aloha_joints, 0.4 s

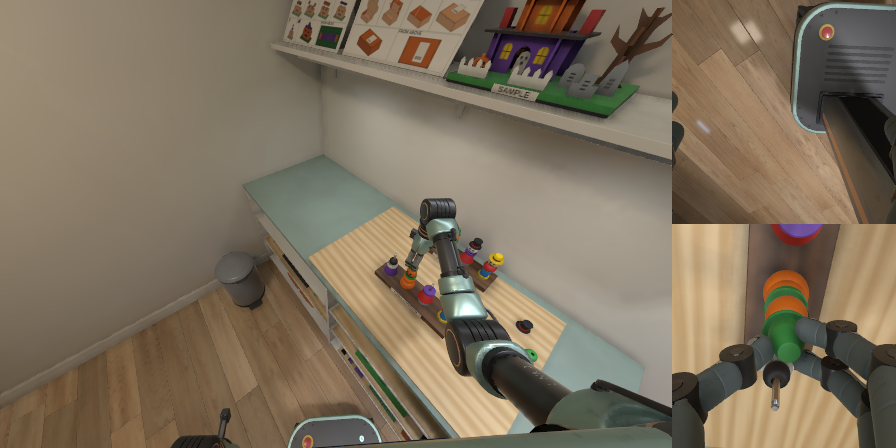R joints 29 8 80 8 -109 -137, 561 -297 979, 0 0 -100, -71 70 0, 11, tips 0 -15 145, 12 15 146, -12 13 146. L joints -52 4 121 2 -70 92, 125 250 806, 0 0 -100, -1 -100 0, 126, tips 0 75 145, 12 -74 147, -12 -74 147. Torso joints 850. Base. Camera 133 -4 1614, 70 -4 -71, -5 -100 0
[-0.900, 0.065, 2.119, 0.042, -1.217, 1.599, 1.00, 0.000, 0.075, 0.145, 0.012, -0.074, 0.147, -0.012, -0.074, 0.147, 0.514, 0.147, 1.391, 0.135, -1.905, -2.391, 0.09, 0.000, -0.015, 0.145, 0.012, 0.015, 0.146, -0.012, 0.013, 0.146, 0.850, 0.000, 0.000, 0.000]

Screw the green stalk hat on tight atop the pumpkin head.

[-0.896, 0.064, 2.118, 0.041, -1.222, 1.598, 1.00, 0.000, 0.075, 0.145, 0.012, -0.074, 0.147, -0.012, -0.074, 0.147, 0.510, 0.143, 1.357, 0.130, -1.869, -2.395, 0.00, 0.000, -0.009, 0.143, 0.012, 0.009, 0.144, -0.012, 0.010, 0.145, 0.850, 0.000, 0.000, 0.000]
